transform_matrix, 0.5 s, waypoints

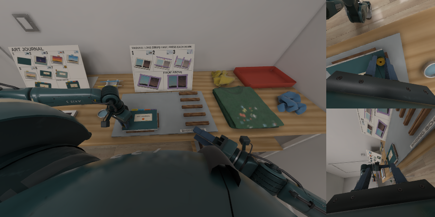R 326 -20 157, 39 91 -18, 12 -24 -96, 55. L 307 332 40, 0 0 -100, 12 99 0, 22. Base. Head 22 50. Camera 101 29 536, 60 24 -77, 38 -93 0
right matrix: 0.916 0.116 0.385 0.326 -0.351 -0.237 0.906 -0.020 0.196 -0.965 -0.176 0.157; gripper: 0.055
left matrix: -0.993 0.120 -0.004 0.307 0.120 0.993 0.004 0.332 0.004 0.004 -1.000 0.040; gripper: 0.022
base: 0.000 0.000 0.000
head: 0.385 0.872

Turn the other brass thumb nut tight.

right matrix: 0.916 0.116 0.385 0.326 -0.351 -0.237 0.906 -0.020 0.196 -0.965 -0.176 0.156
left matrix: -0.922 0.388 -0.005 0.307 0.388 0.922 0.005 0.331 0.007 0.003 -1.000 0.040; gripper: 0.037
head: 0.384 0.871
